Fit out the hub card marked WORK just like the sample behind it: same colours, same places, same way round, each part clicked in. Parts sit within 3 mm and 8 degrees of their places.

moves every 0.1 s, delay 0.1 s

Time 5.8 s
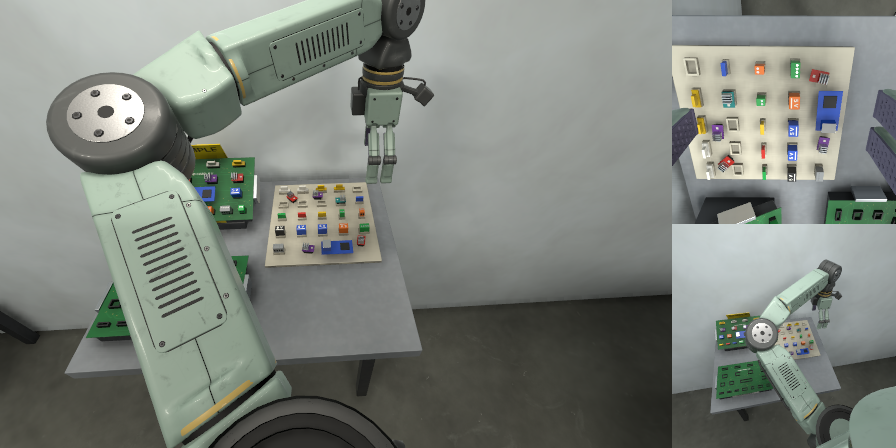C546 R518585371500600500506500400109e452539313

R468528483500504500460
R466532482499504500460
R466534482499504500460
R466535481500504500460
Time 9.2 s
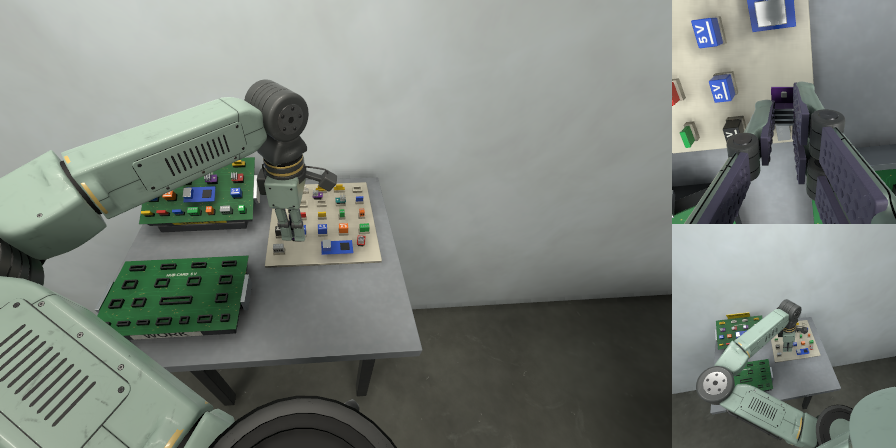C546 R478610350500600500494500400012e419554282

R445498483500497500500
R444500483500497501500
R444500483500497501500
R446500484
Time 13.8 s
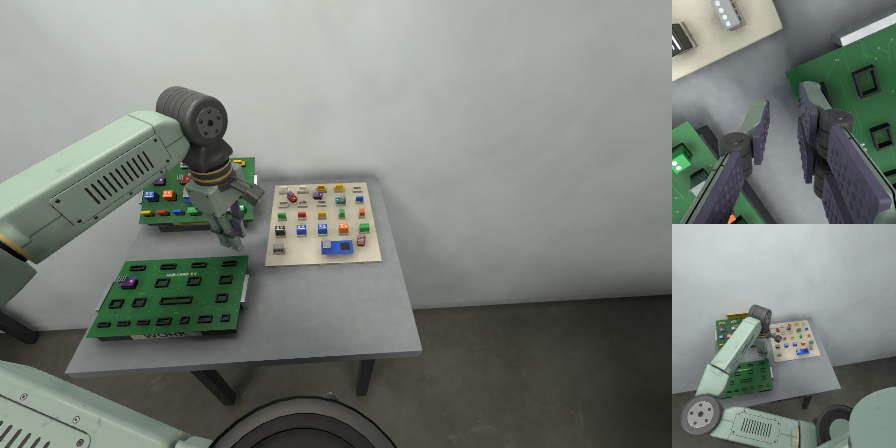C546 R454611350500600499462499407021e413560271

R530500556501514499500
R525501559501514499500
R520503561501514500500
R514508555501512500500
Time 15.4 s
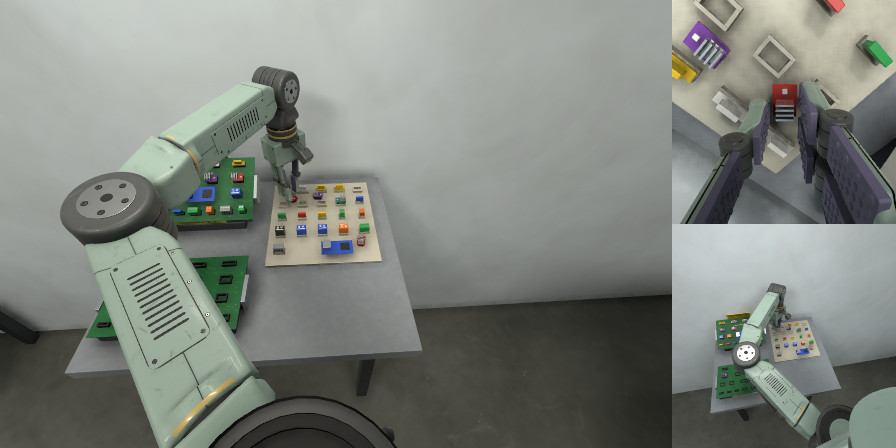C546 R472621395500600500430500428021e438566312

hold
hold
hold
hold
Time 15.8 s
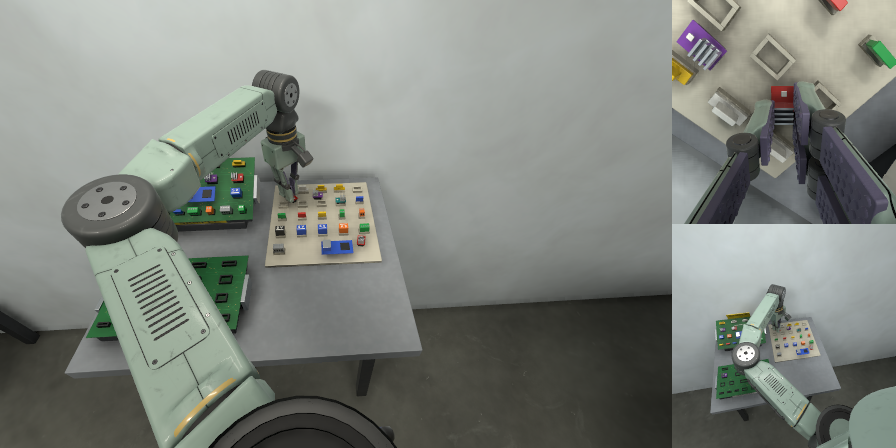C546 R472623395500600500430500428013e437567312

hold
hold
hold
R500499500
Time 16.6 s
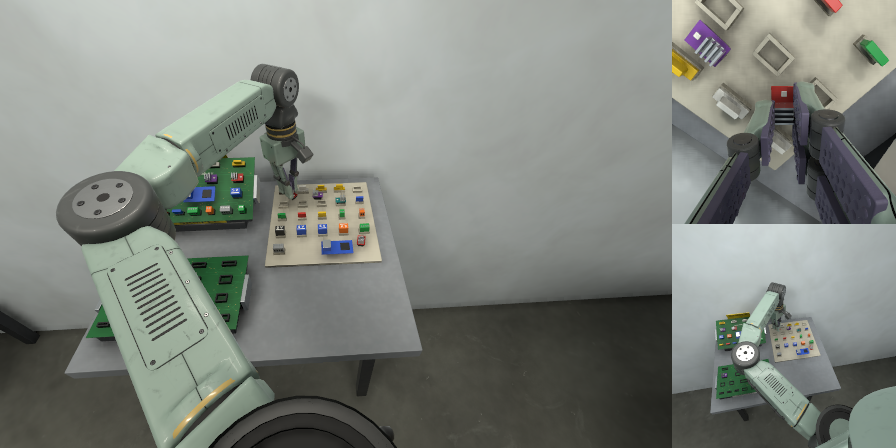C546 R472620395500600500431500428012e437565311

R492472468499491500500
R487482455499488500500
R482492447499485500500
R477497444499484499500
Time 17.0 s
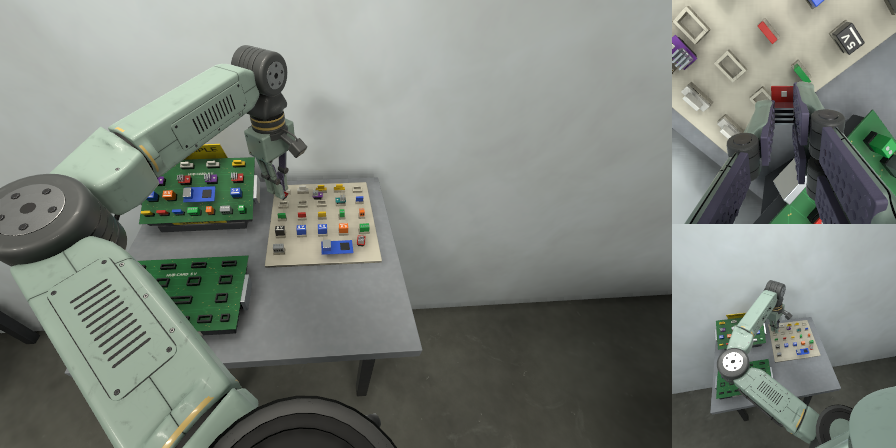C546 R468608379499600501442501418012e429559301

R472500444499484499500
R467501446499484499500
R464501450498484500500
R460501453498484500500
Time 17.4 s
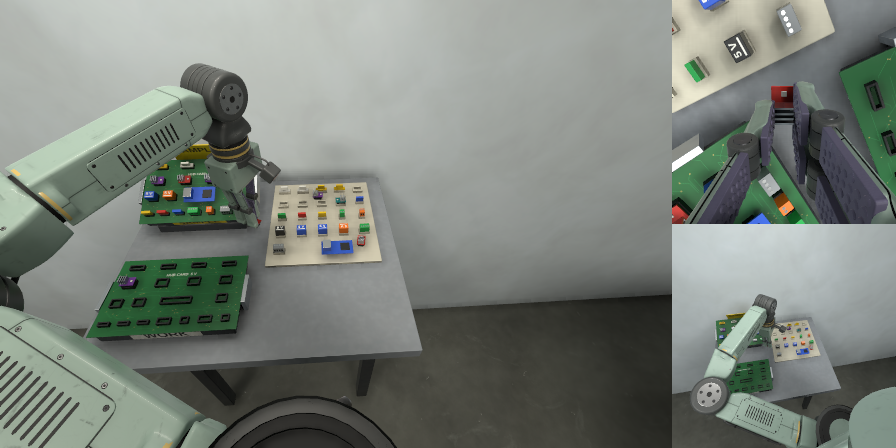C546 R456607356500600501463501407012e416558278

R455501457499484500500
R452500461499484499500
R448501465499484500500
R449503470499485500500
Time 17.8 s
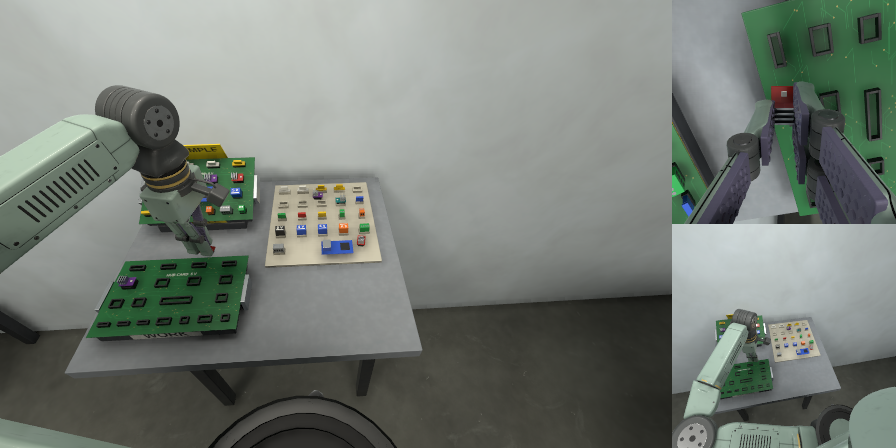C546 R436607338500600500487500401012e410558254

R454508476500486500500
R463512483500488500500
R478511492499493501500
R490509497
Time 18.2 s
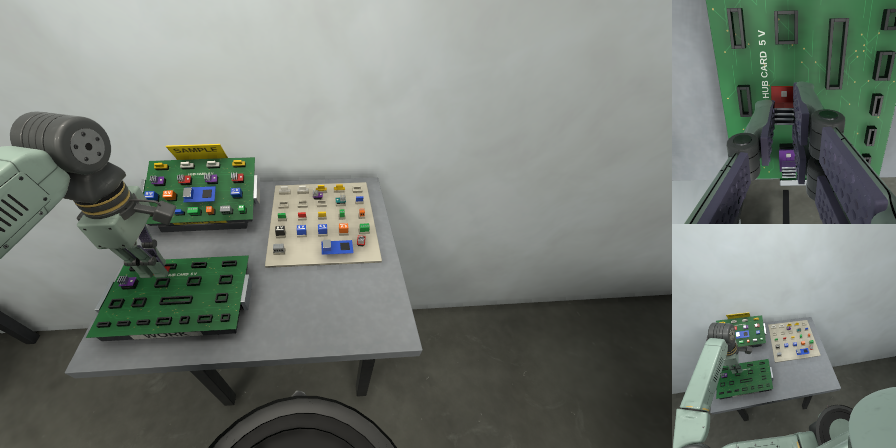C546 R418611328501600500506500400012e409561240

R498505499500499501500
hold
R500500500
hold
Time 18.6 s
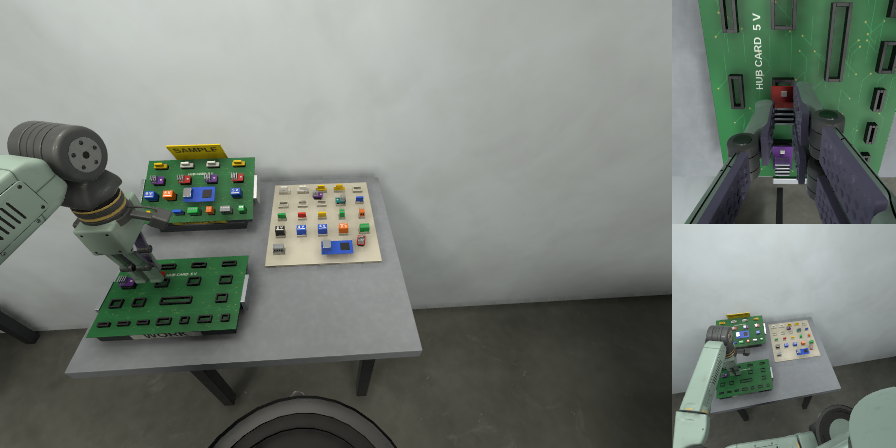C546 R417613328500600500507500400012e409562238

hold
R499502500
R499505501
R500507501
R500508500
R500509499
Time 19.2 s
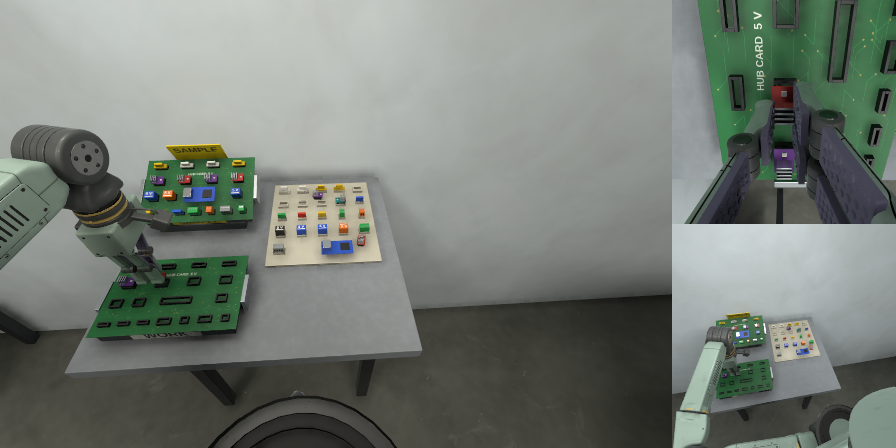C546 R417615328500600500507500400012e409563239

R500509500
R500504500
R499501500500501500500
R499500500
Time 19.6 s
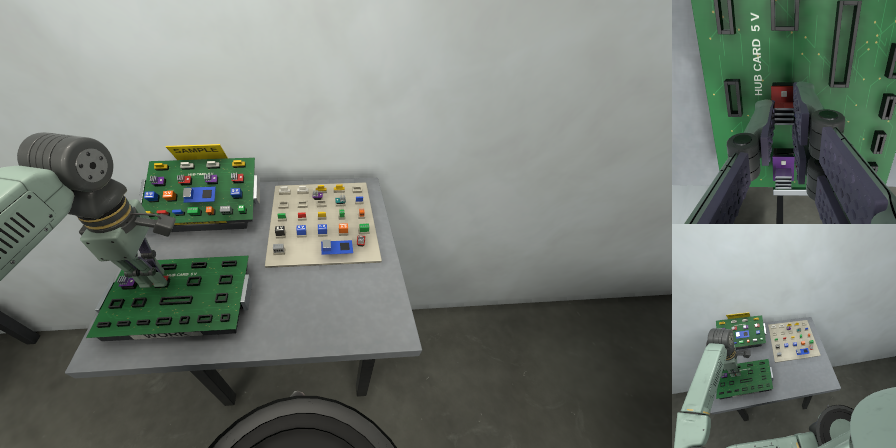C546 R417617328500600500507500400012e408564239

hold
hold
R500500500500500500514
R500500500500500500508
hold
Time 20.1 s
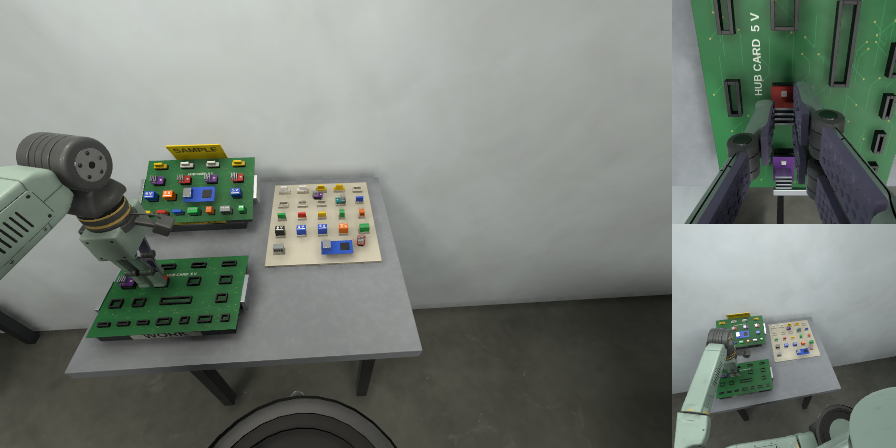C546 R417617328500600500507500400013e408564238

hold
R500496500
R500490500
R503487502500498500500
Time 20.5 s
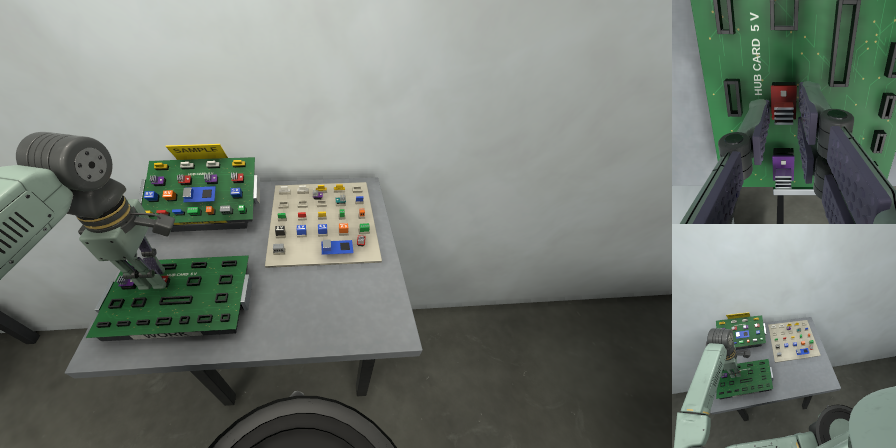C546 R417616328500600500507500400020e408563238

R510489506500495500500
R521492513500489500500
R534496521500482500500
R543499528500478500500
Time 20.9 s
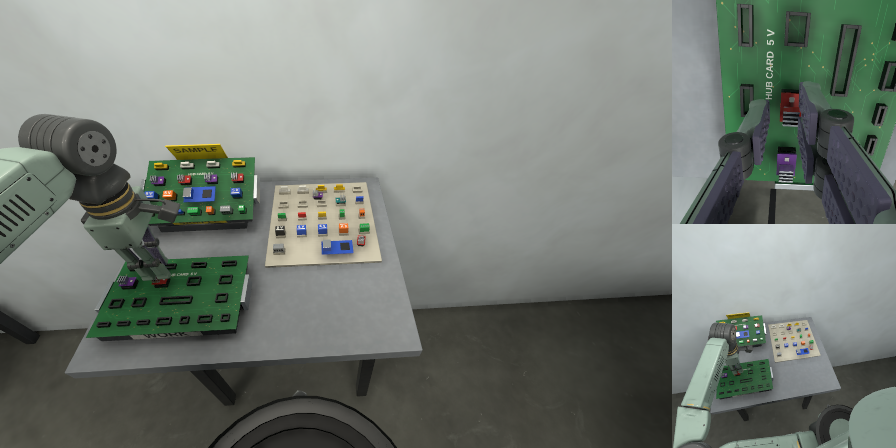C546 R421611331500600500516500401021e409560242

R547501532500476500500e505492543
R547501534500475500500
R545500535500474500500
R545499537501474500500
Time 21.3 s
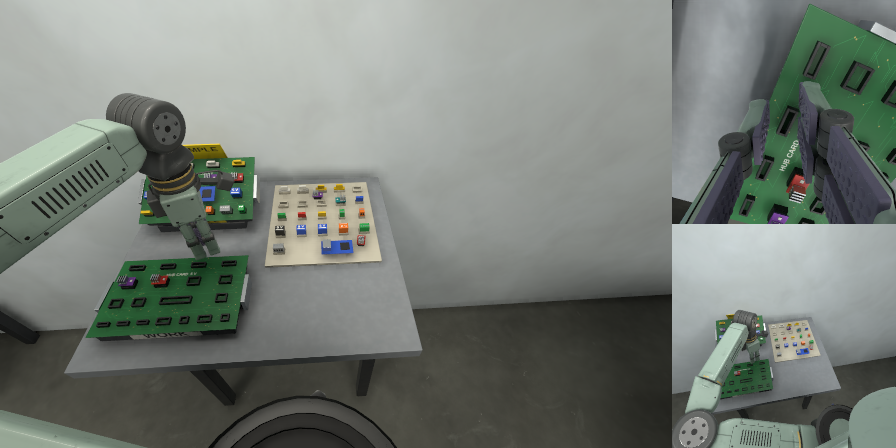C546 R440611344500600500548500412021e411556259

R543500538501475500500
R542500540501474499500
R541500542501474499500
R539500542501475500500
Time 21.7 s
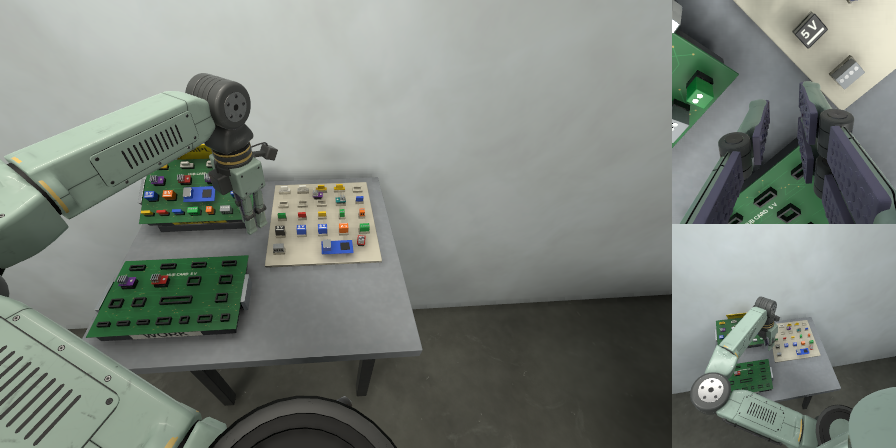C546 R459611361500600500578500437021e419552281

R539500544501474500500
R536501545501475500500
R535503546501475500500
R532509544501476500500
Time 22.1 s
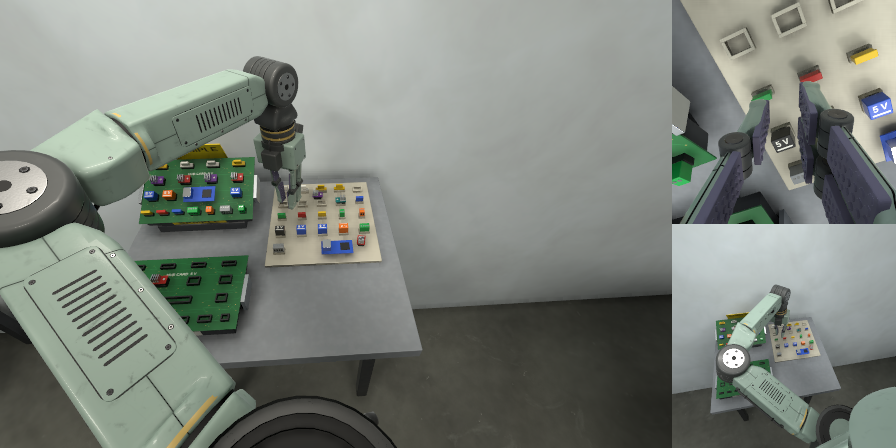C546 R476611379500600499595500470021e432550301

R525515537501480500500
R516516526501486500500
R508513515501492500500
R502508506
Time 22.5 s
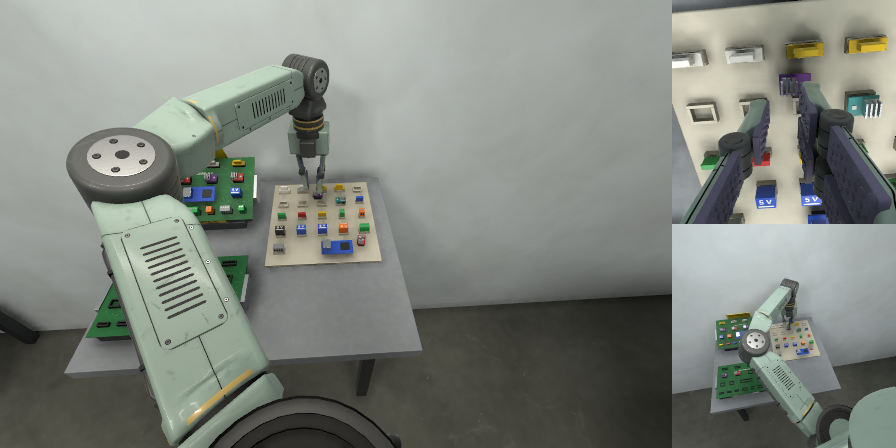C546 R487616395500600499600500499021e446554315

R499503501501499500500
hold
hold
R500500500
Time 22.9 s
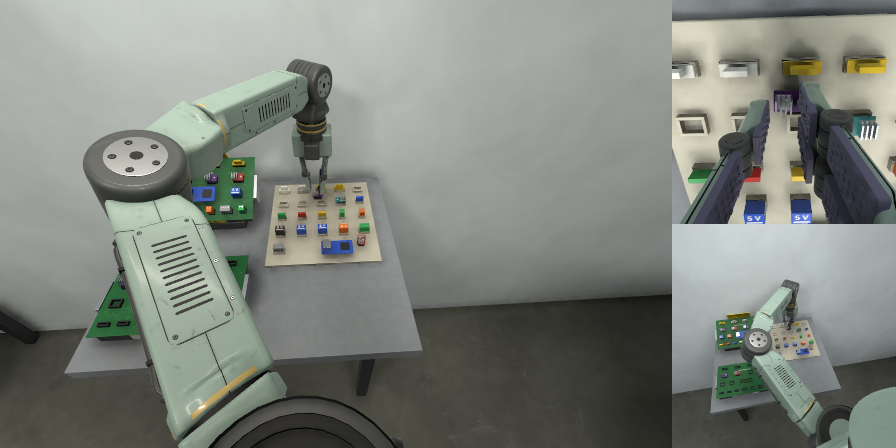C546 R488618397500600500600500503021e447555316

R500503500
R500509500500501500500
R500511500
R500508500
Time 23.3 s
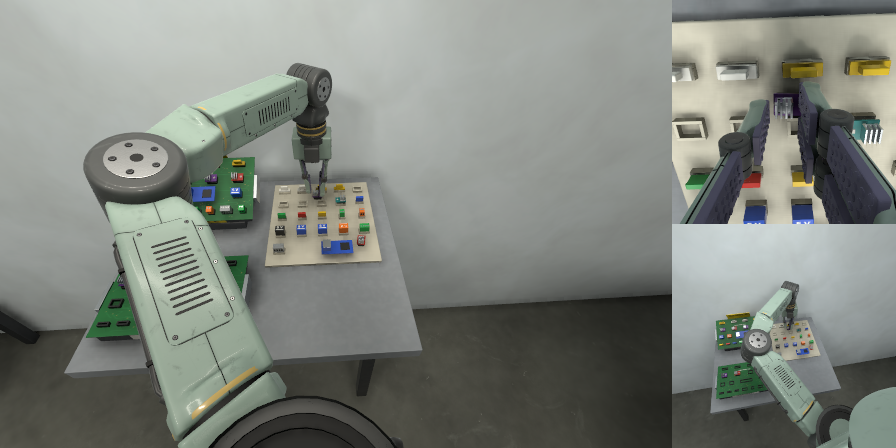C546 R488621397500600500600500502021e446556316

R500504500501500500480
hold
R500501500500500500500
R500500500
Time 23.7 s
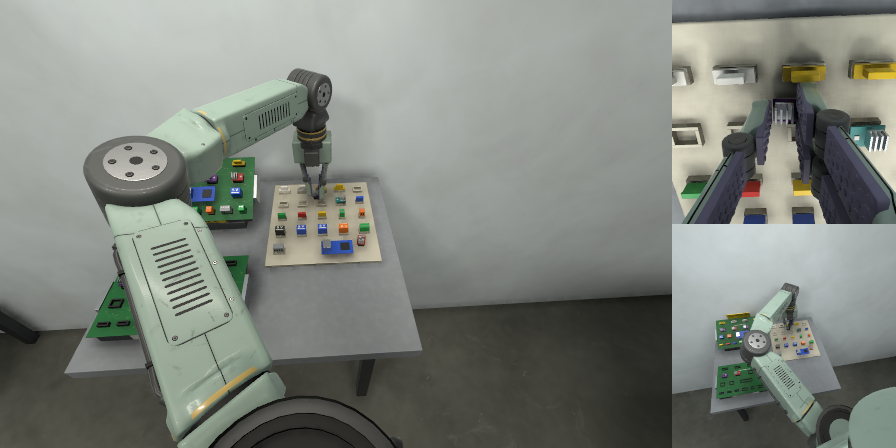C546 R488622397500600501600500502014e446557316

hold
hold
hold
hold
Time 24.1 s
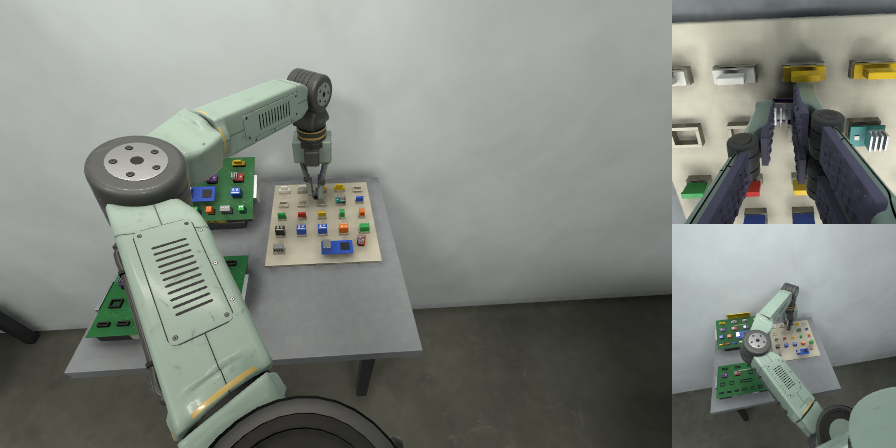C546 R488622397500600500600500502012e446557316

R500496500
R500490500
R497480497
R493469491
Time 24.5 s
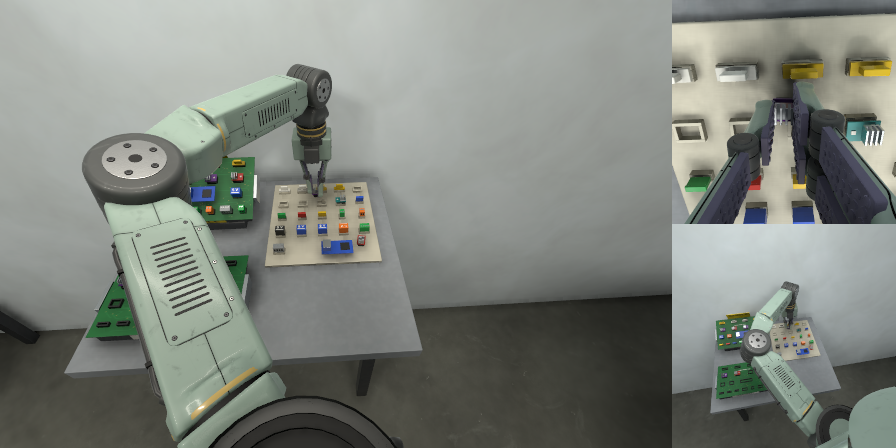C546 R488620397500600500600500502012e446556316

R484467481
R474476469500499500500
R467488461
R463496457499499500500
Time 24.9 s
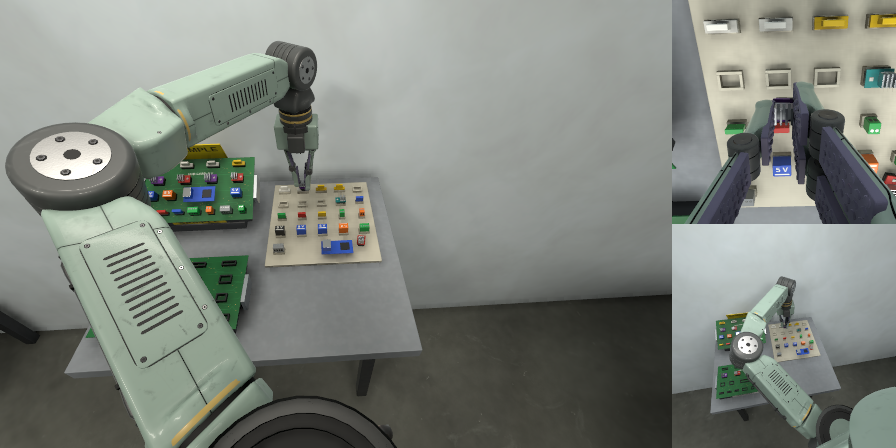C546 R479608387500600502600500503012e439548308

R462499455498499500500e463506458
R462500455e464514457
R461501455499499500500e469509453
R461501454499499500500
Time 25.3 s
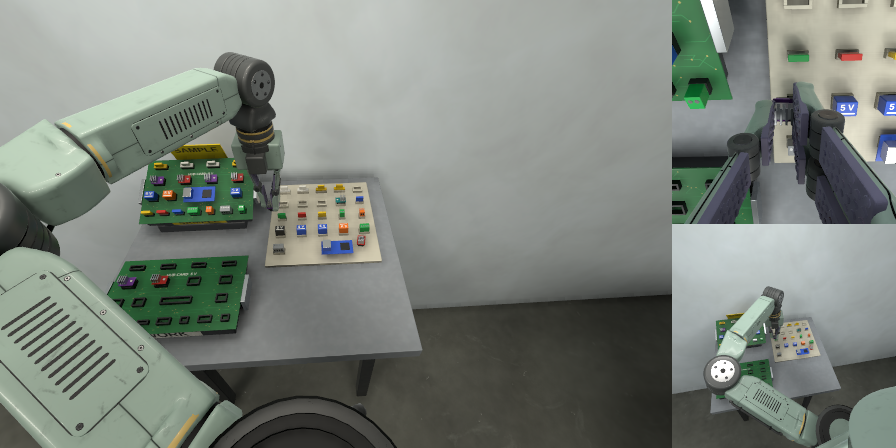C546 R466607370500600501600500504012e424549289

R462501454499499500500
R462501455
R462501455499499500500
R462502455
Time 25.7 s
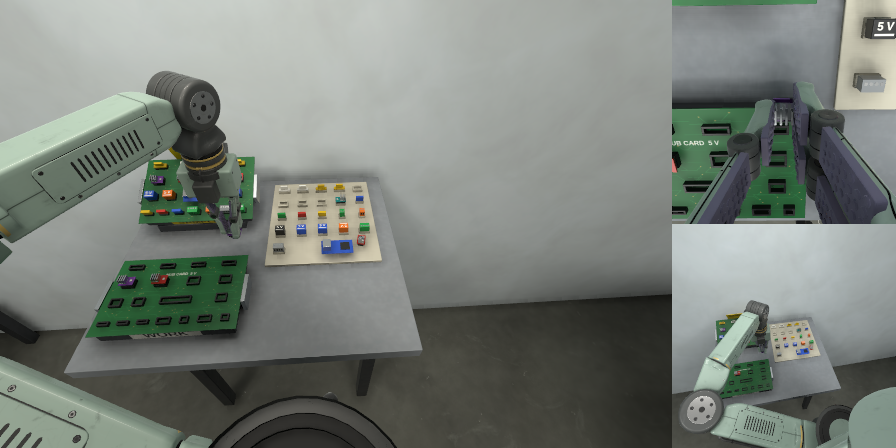C546 R447607348499600501600500505012e414550266

R465505458499499499500
R471510465
R480512476499499500500
R489511487
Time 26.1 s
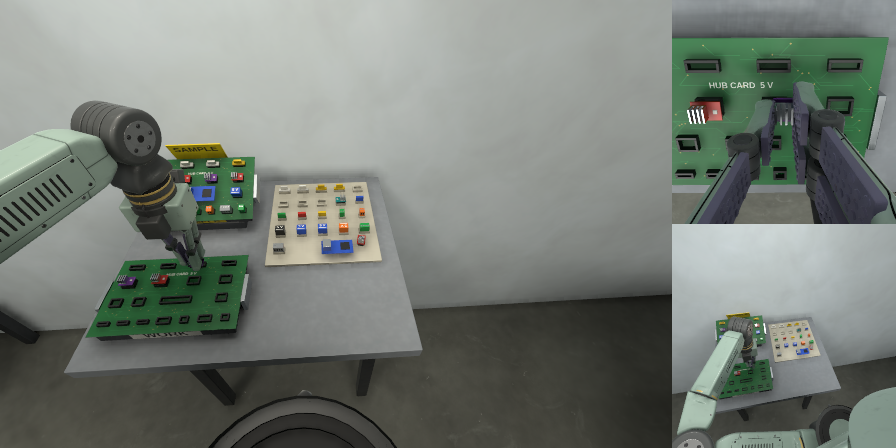C546 R434610331500600501600500507012e411552245

R496507496
R499504499
hold
hold
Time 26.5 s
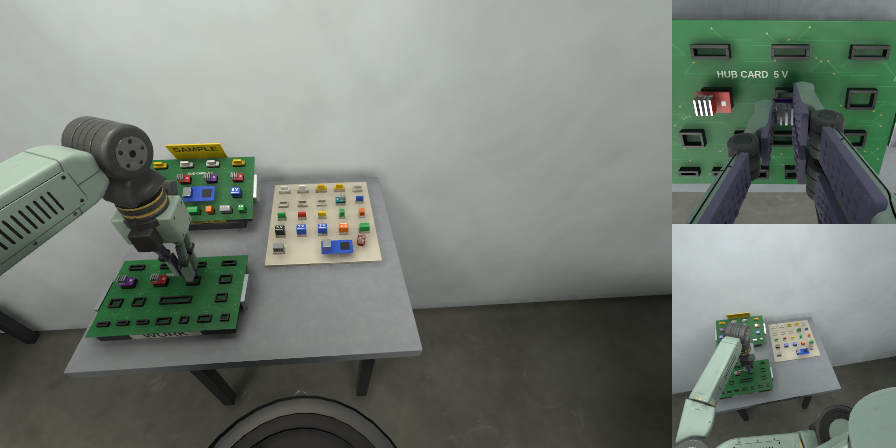C546 R432612329500600500600500507012e410554241

R499502500
R499505500
R499507500
R500509500
R500509500
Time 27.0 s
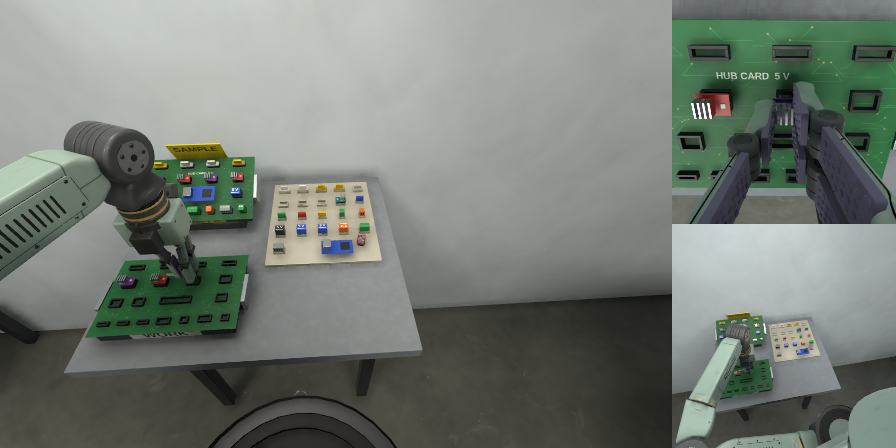C546 R432614329500600500600500507012e410555241

R500508500
R500503500
R500501500
R500500500
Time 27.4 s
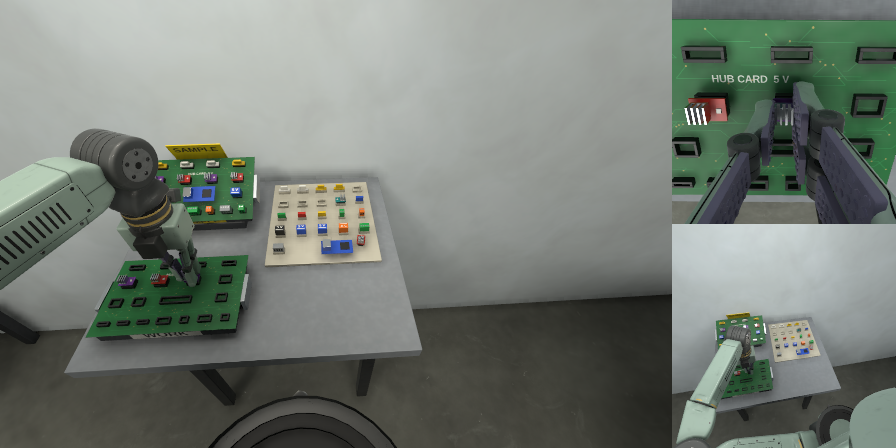C546 R432616329500600501600500507012e410556241

hold
hold
R500500500500500500515
R500500500500500500508
hold
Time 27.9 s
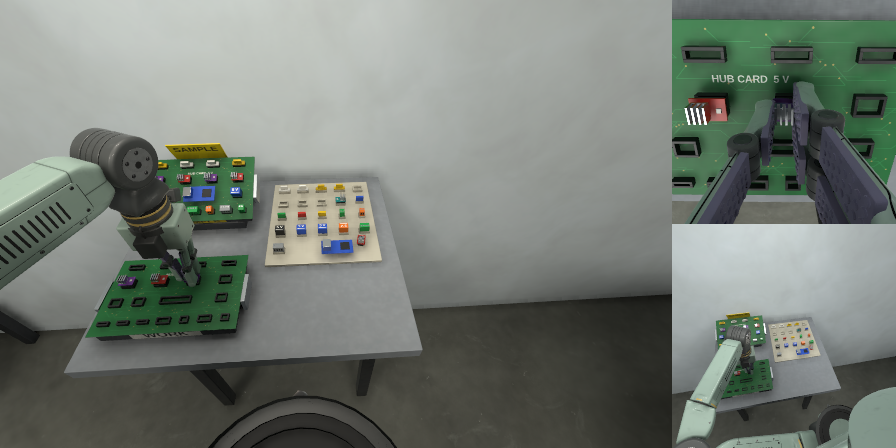C546 R432616329500600500600500507014e410555241

hold
R500496500
R500490500
R504487502500498500500
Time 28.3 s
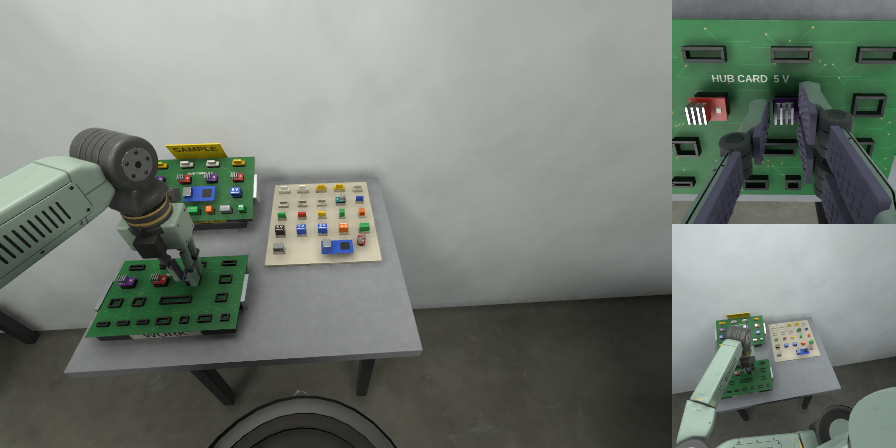C546 R432616329500600500600500507020e410555241

R511489504500494500500
R523492508500489500500
R537497512500482500500
R548499516500477500500
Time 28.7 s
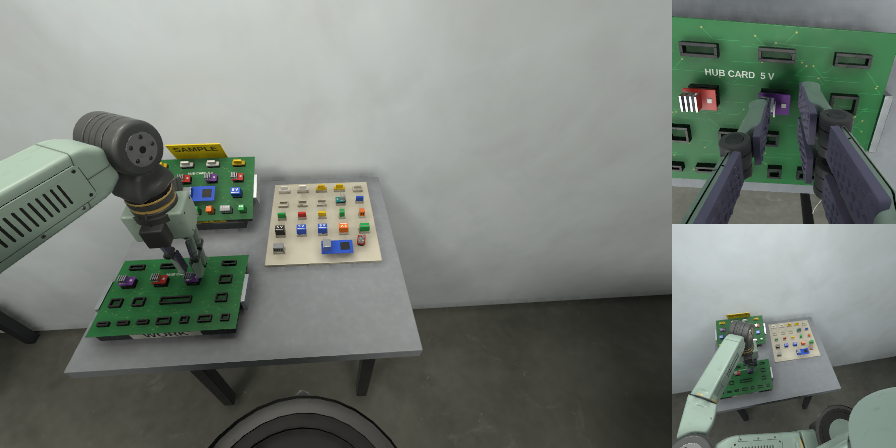C546 R437611331500600501599500516020e411552244

R554500518500474500500e505494540
R555500518500474500500e505503545
R556500519500473499500e509500546
R555500518500474499500e512504548
